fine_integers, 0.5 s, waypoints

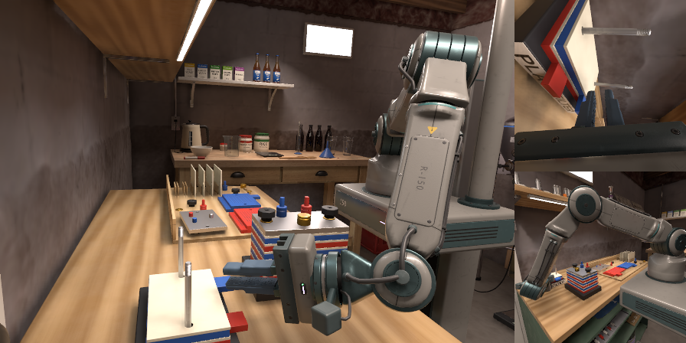R 582 324 948, 81 -56 -17, 21 0 98, 13. Base. Camera 680 756 1180, -28 -95 -17, -96 27 4
58191,32442,94803,15285,9205,6128,1278,0,0,0

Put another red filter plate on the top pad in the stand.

57003,20800,102374,17556,13782,1620,1279,22,0,-3
